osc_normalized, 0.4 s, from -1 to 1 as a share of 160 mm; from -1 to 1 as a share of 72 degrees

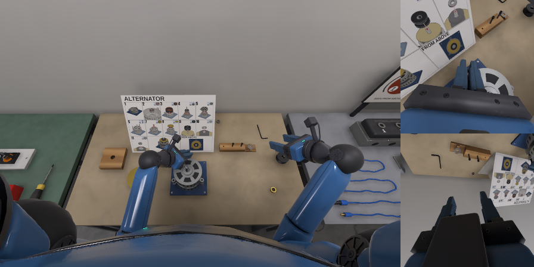R 454 -263 266, 60 38 -71, -53 85 0, 54. L 449 86 118, 50 -49 -71, -70 -71 0, 8. Base. Camera 99 5 848, 53 4 -84, 8 -100 0

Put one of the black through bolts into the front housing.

[0.000, 0.000, 0.000, 0.000, 0.000, 0.000, -0.16, 0.000, 0.000, 0.000, 0.000, 0.000, 0.000, 0.57, 0.000, 0.000, 0.000]
